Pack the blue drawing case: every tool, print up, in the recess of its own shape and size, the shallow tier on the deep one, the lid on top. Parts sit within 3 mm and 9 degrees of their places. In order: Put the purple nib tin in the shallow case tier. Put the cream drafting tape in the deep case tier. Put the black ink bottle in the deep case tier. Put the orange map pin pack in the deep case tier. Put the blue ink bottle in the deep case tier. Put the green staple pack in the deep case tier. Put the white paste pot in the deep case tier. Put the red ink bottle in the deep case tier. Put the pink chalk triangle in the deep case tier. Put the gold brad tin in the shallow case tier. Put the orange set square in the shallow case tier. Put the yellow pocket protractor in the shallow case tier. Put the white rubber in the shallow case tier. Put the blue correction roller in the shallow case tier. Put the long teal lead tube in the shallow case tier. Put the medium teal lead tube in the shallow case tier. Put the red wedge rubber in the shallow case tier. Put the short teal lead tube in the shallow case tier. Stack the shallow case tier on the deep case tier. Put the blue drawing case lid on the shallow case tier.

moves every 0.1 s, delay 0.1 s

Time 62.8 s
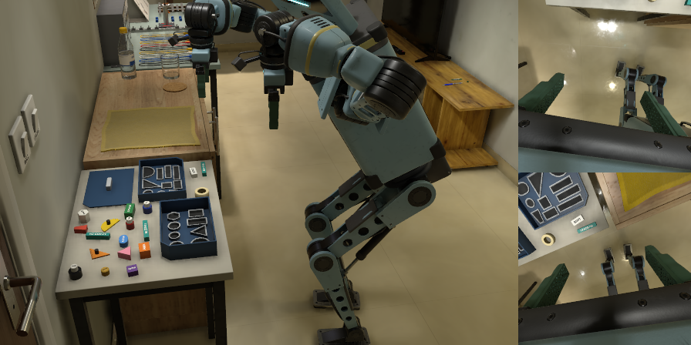C530 R460649627501600500500500600110e486612697 L509635549499600501500499600110e569597503

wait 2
B501503501
B502506502
B502508504
B503511505
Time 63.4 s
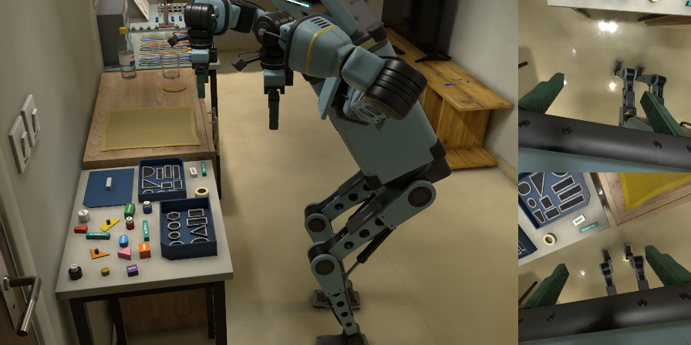C530 R460649625501600500500500600110e486612696 L509635547499600501500499600110e569597502

B504514506
B505516506
B505518507
B506521509
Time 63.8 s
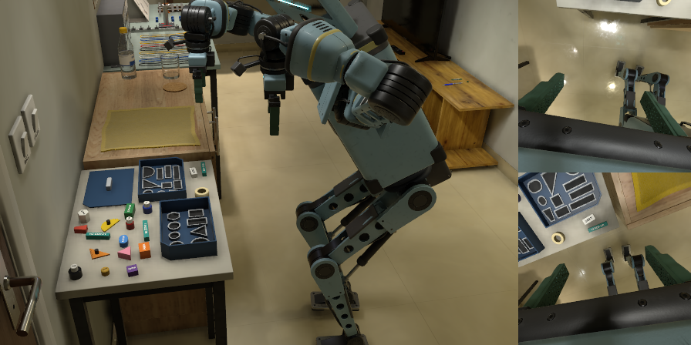C530 R458649617501600500498500600110e483612688 L509635540499600501498499600110e570597496

B506523510
B507526511
B507527511
B508530512
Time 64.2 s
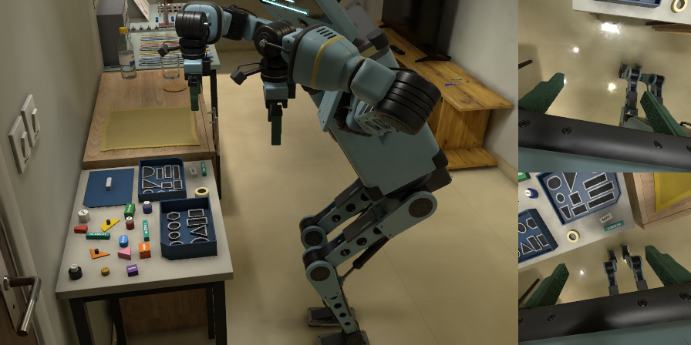C530 R456649603501600500495500600110e479612676 L509635527499600501495499600110e572597486

B509532513
B509533514
B509534515
B510536515
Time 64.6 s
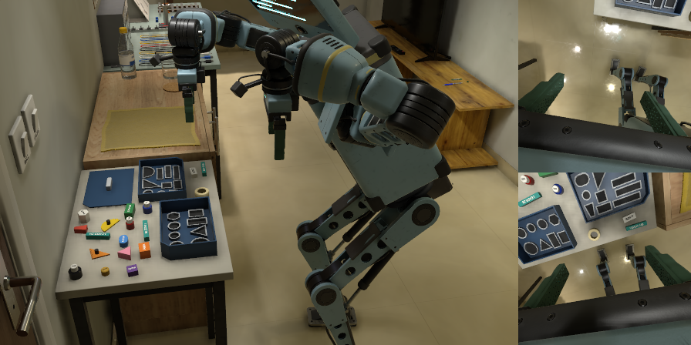C530 R454649584501600500491500600110e474612658 L510635510499600501491499600110e574597472

B510537515
B510538516
B511539516
B511540517
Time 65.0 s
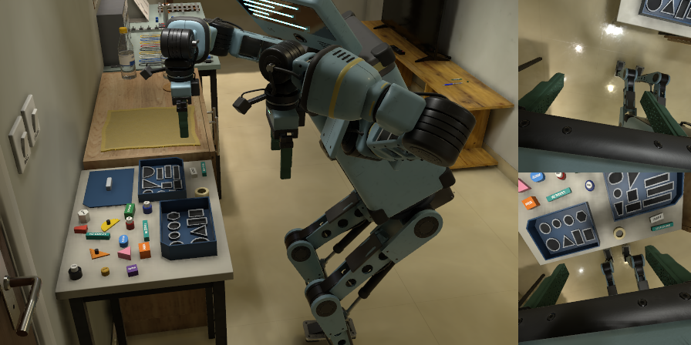C530 R453649562501600500487500599110e469612637 L512635491499600501486499599110e578597456

B511541517
B511540517
B511541517
B511540517
